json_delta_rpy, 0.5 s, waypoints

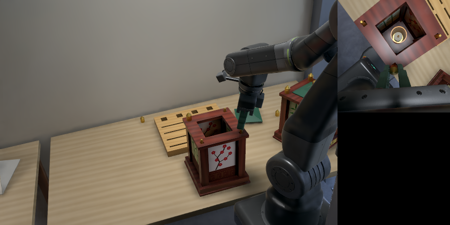R 298 34 247, 9 15 -98, 83 -55 0, 17. Camera -479 452 899, 80 -20 -56, -31 -95 -10

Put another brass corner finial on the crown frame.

{"arm": {"position": {"x": 1.9, "y": -0.6, "z": -2.0}, "rotation": {"roll": 0.0, "pitch": 0.1, "yaw": 0.2}, "grip": 0.01}}
